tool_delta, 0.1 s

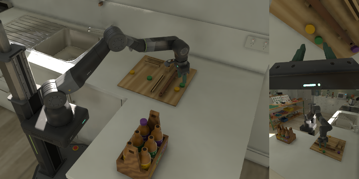R 286 935 1179, 16 99 5, -31 0 95, 52. Camera 1924, 0 65 76, 100 0 0

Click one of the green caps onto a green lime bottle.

R485515516500499500500
